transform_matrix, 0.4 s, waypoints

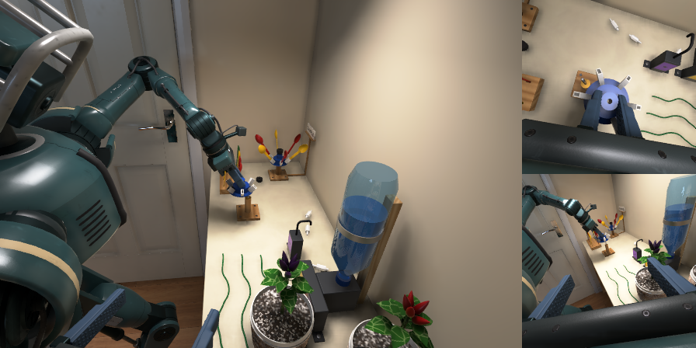R 238 -285 318, 51 83 -24, 85 -52 2, 110. L 460 175 175, 49 -9 -87, -17 -99 1, 22. Base. Camera 277 -488 619, 30 80 -52, 94 -33 4
right matrix: 0.111 0.854 0.508 0.238 0.218 -0.519 0.826 -0.285 0.970 0.019 -0.244 0.318; gripper: 0.110
left matrix: 0.853 -0.170 0.493 0.460 -0.144 -0.986 -0.090 0.175 0.501 0.006 -0.865 0.175; gripper: 0.022
base: 0.000 0.000 0.000

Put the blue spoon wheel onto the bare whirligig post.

right matrix: 0.111 0.855 0.507 0.239 0.218 -0.519 0.826 -0.285 0.970 0.019 -0.244 0.318
left matrix: 0.851 -0.168 0.497 0.497 -0.145 -0.986 -0.085 0.218 0.504 0.000 -0.864 0.171; gripper: 0.012
